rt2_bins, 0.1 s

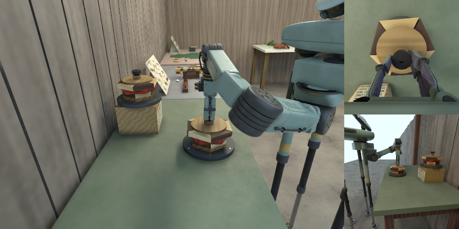R 444 -285 160, 0 0 -100, 60 80 0, 46. Base. Camera 949 362 531, -41 -81 -42, -88 47 -4

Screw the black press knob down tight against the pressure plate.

0 128 128 128 128 128 87 184 128 128 128
